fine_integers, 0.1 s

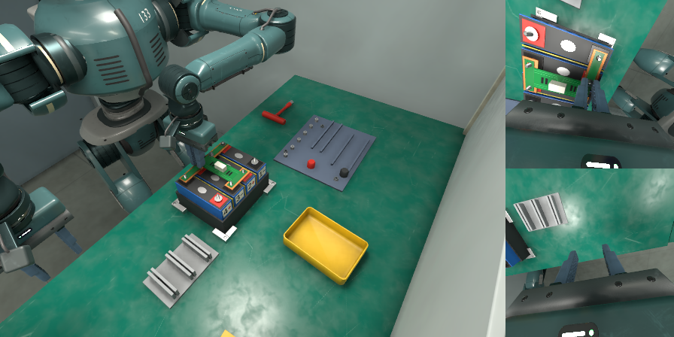R 400 -372 992, 0 0 -100, 8 -100 0, 46. L 354 -41 927, -1 -1 -100, -99 -17 1, 9. Base. Camera 791 -312 1425, -47 49 -73, 76 65 -4
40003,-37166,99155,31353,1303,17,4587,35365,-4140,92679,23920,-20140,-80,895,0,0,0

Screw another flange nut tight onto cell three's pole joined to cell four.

40011,-37171,99150,31354,1303,12,4587,35356,-4156,92582,23921,-20141,-80,1895,-5,4,0
